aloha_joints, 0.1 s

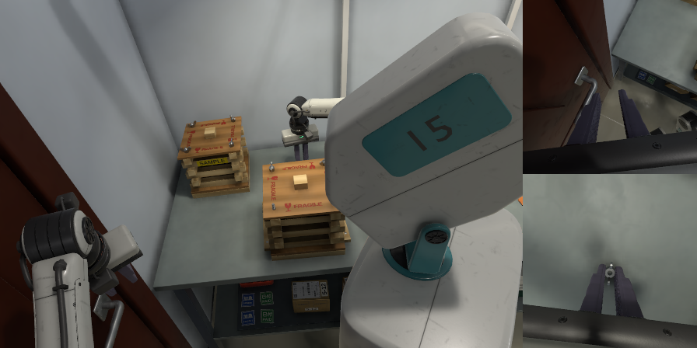R joints 101 48 -120 52 -71 78 47, 562 -483 17, 0 0 -100, 74 68 0, 16. L joints 130 52 -96 88 107 -94 18, 519 277 329, 36 -14 -92, -35 -94 1, 31. Torso joints 274. Base. Camera 53 352 846, 50 -57 -66, -82 -55 -14
[2.261, 0.902, -1.669, 1.532, 1.873, -1.646, 0.322, 0.24, 1.767, 0.844, -2.095, 0.907, -1.232, 1.360, 0.820, 0.12, 0.274, 0.000, 0.000, 0.000]

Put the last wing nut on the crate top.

[2.261, 0.903, -1.669, 1.532, 1.874, -1.646, 0.322, 0.24, 1.840, 0.868, -2.089, 0.986, -1.254, 1.411, 0.814, 0.00, 0.274, 0.000, 0.000, 0.000]
